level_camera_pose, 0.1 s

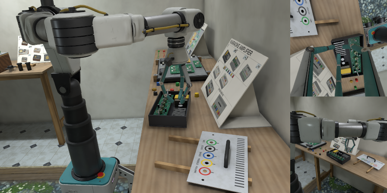R 94 354 796, 0 100 2, -55 -2 84, 30, tips 0 -21 200, 19 11 200, -19 11 200. Base. Camera 471, -3 38 92, 100 9 0
R523589449500600502445498584030t500500500i500500500m500500500 B500500500

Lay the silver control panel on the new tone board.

R532589431500600501429500570031
